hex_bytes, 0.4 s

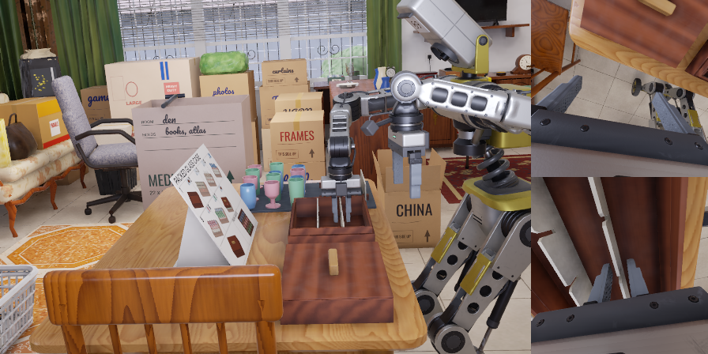R 187 545 1617, 0 100 0, 100 0 -8, 24. L 278 342 1205, 0 100 0, -7 0 100, 110. Base. Camera 1354, -2 25 97, 100 6 0

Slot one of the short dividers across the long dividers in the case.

8008026DC800800800C76800800800800800800000800800800
